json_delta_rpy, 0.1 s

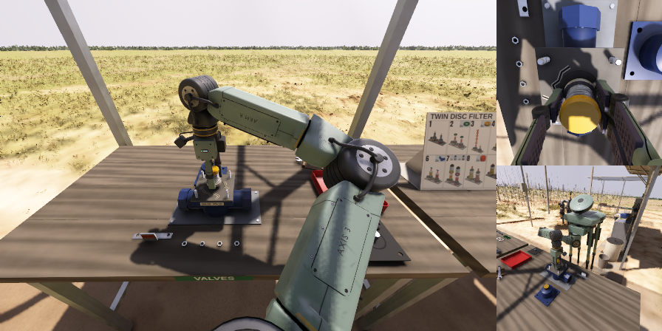R 642 104 135, 0 0 -100, 100 0 0, 43. Base. Camera 244 -1 464, 81 -1 -58, -1 -100 0

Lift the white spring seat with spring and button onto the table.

{"arm": {"position": {"x": 11.8, "y": 0.0, "z": 8.1}, "grip": 0.30}}
